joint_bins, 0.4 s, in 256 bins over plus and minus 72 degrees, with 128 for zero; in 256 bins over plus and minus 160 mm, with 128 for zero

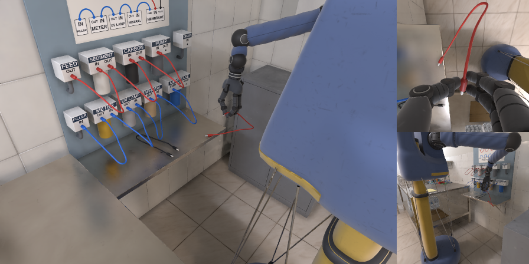R joints 75 55 -95 116 -70 -9 -31, 603 -253 955, -4 18 -98, -100 -1 4, 7, tips 0 -15 176, 15 14 178, -15 16 178. Torso joints 896. Base. Camera -124 678 1644, 58 -58 -57, -69 -73 4

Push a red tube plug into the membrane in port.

128 128 135 117 133 135 167 0 128 128 128 128 128 128 128 128 128 129 128 128 128
